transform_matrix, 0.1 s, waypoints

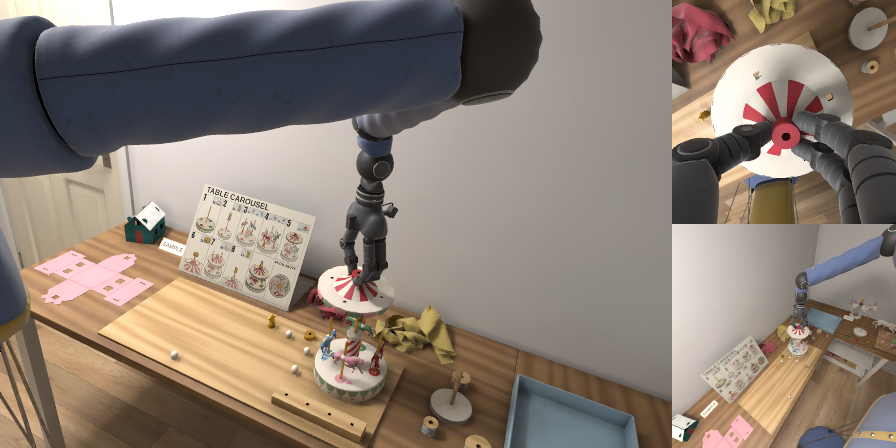R 768 -307 1075, -1 0 -100, -30 -96 0, 17, tips 0 -22 176, 15 18 178, -15 18 178. Base. Camera 16 -803 1645, 71 54 -45, 64 -76 10
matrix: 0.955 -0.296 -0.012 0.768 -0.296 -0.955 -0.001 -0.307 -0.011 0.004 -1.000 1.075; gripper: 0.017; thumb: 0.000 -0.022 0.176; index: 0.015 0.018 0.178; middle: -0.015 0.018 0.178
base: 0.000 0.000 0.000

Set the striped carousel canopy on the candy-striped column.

matrix: 0.955 -0.295 -0.008 0.773 -0.295 -0.955 -0.007 -0.317 -0.006 0.009 -1.000 1.057; gripper: 0.003; thumb: 0.000 -0.008 0.171; index: 0.015 0.007 0.174; middle: -0.015 0.007 0.174
base: 0.000 0.000 -0.001
